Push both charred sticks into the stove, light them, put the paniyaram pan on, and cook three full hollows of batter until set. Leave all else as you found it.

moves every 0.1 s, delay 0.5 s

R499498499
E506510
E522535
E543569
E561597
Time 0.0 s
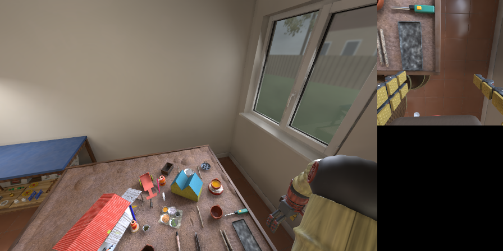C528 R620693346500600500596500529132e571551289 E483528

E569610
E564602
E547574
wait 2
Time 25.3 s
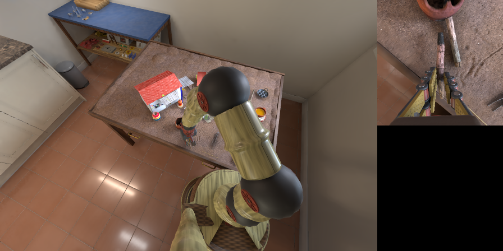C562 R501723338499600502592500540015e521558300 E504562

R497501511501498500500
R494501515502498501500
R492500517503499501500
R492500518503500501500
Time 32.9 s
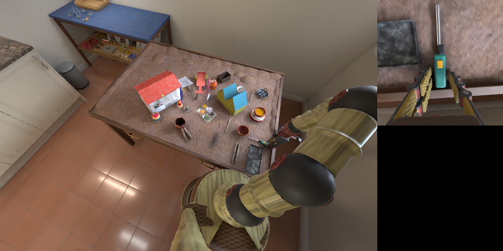C562 R643727333500600500541500591038e603568296 E504562

hold
hold
hold
hold
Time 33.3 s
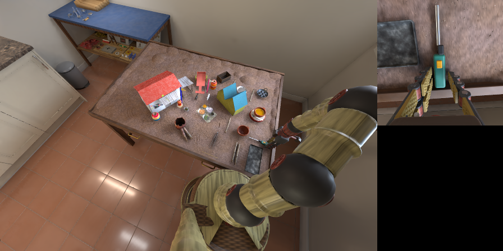C562 R643727333500600500541500591028e603568296 E504562

R499491499
R499481499
R498464499
R494451499500501500500
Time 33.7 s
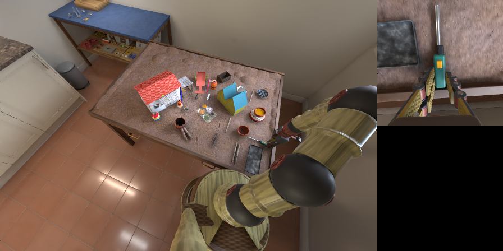C562 R643727333500600500541500591023e603568296 E504562

R481445499500503500500
R465451498500504501500
R450467499501506502500
R440484499501508502500
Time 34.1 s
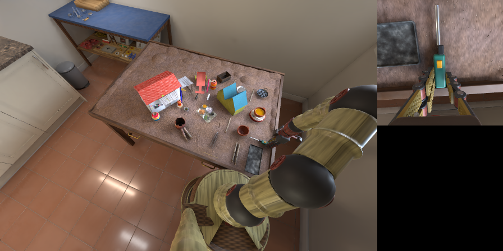C562 R642722332500600500541500591023e600563293 E504562

R435495498500509502500
R434498498501508502500
R433499498501508502500
R433499496501509502500
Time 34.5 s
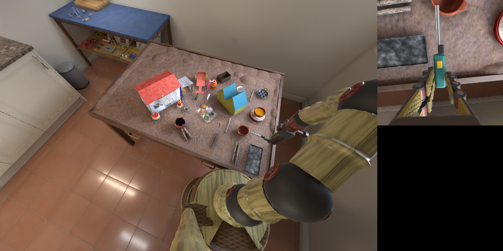C562 R633702333501600501546499589023e586549285 E504562

R433498497501509503500
R433499498501509503500
R434499498501508503500
R434499498501508503500
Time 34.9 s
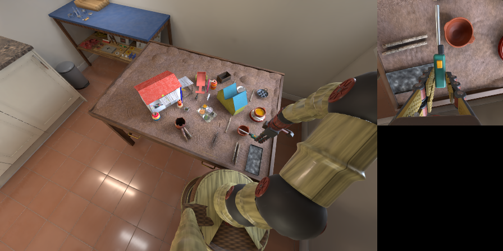C562 R607700332500600502556498583023e573544281 E504562

R434499497501509503500
R434500497501509503500
R434499497501509503500
R434499498501508503500
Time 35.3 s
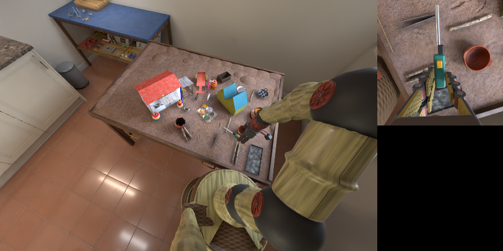C562 R580699332499600503566498575023e561541279 E504562

R435499497501508503500
R435501497501508504500
R438509498501509504500
R443520498501508503500
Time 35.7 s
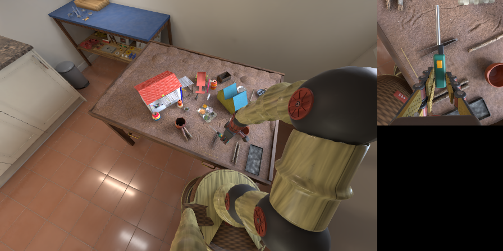C562 R553700332498600505575498566023e550540277 E504562

R458534498500505503500
R475543498500503502500
R490537498
R497524498
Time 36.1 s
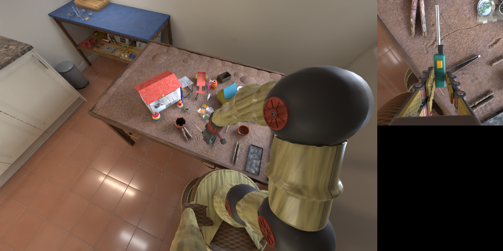C562 R526700332497600507583498556023e540540279 E504562

R500510498
R501503498501500501500
hold
hold
